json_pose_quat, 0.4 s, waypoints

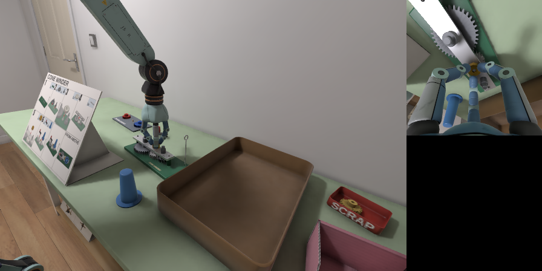R 465 -228 76, 0 0 -100, 23 -97 0, 19, tips 0 -17 147, 16 7 146, -18 8 148. Base. Camera 3 -645 403, 81 40 -43, 47 -88 8
{"arm": {"position": [0.465, -0.228, 0.076], "rotation": [0.001, 0.993, 0.118, 0.000], "gripper": 0.019, "thumb": [0.000, -0.017, 0.147], "index": [0.016, 0.007, 0.146], "middle": [-0.018, 0.008, 0.148]}, "base": [0.000, 0.000, 0.000]}

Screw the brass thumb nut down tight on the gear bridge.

{"arm": {"position": [0.464, -0.229, 0.073], "rotation": [0.001, 0.944, -0.331, 0.000], "thumb": [0.000, -0.017, 0.146], "index": [0.013, 0.010, 0.147], "middle": [-0.016, 0.007, 0.147]}}
